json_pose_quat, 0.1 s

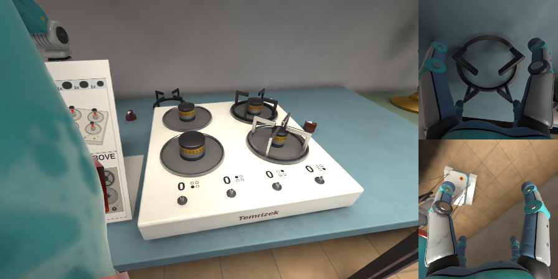R 304 -368 347, 1 1 -100, -49 -87 -1, 126, tips 0 -73 123, 72 0 123, 0 72 123, -72 0 123. L 136 774 49, 0 0 -100, 45 -89 0, 126, tips 0 80 119, 80 0 119, 0 -80 119, -80 0 119. Base. Head 52 38. Camera 129 68 340, 49 62 -61, 78 -62 0
{"right": {"position": [0.304, -0.368, 0.347], "rotation": [0.004, -0.967, 0.255, -0.005], "gripper": 0.126, "thumb": [0.000, -0.073, 0.123], "index": [0.072, 0.000, 0.123], "middle": [0.000, 0.072, 0.123], "ring": [-0.072, 0.000, 0.123]}, "left": {"position": [0.136, 0.774, 0.049], "rotation": [0.000, 0.973, 0.232, -0.001], "gripper": 0.126, "thumb": [0.000, 0.080, 0.119], "index": [0.080, 0.000, 0.119], "middle": [0.000, -0.080, 0.119], "ring": [-0.080, 0.000, 0.119]}, "base": [0.000, 0.000, 0.000], "head": [0.902, 0.659]}

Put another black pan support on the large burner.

{"left": {"gripper": 0.125, "thumb": [0.000, 0.067, 0.123], "index": [0.070, 0.000, 0.123], "middle": [0.000, -0.069, 0.123], "ring": [-0.069, 0.000, 0.123]}, "head": [0.900, 0.658]}
